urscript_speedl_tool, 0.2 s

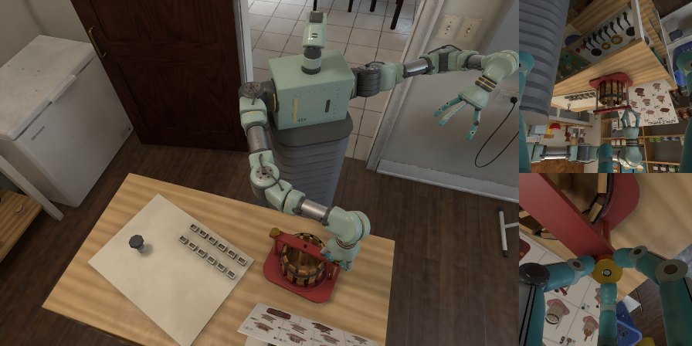R 213 1060 409, 0 100 0, 99 0 -14, 24, tips 0 -20 145, 22 4 146, -12 11 144. L 651 917 855, -49 82 -31, 81 29 -50, 142, tips 0 82 147, 71 -41 147, -71 -41 147. Base. Camera 1279, -3 81 58, 100 4 0

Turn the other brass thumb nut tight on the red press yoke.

speedl(in_tool([0.003, 0.000, -0.003, 0.00, 0.00, 0.02]), a=5) # right
rq_move(241) # right
set_thumb([0.000, 0.013, -0.015]) # right
set_index([-0.028, 0.001, -0.029]) # right
set_middle([0.007, -0.005, -0.008]) # right
speedl(in_tool([0.002, -0.003, -0.001, 0.00, 0.00, 0.00]), a=5) # left
rq_move(0) # left
set_thumb([0.000, 0.000, 0.000]) # left
set_index([0.000, 0.000, 0.000]) # left
set_middle([0.000, 0.000, 0.000]) # left
set_base([0.000, 0.000, 0.00])
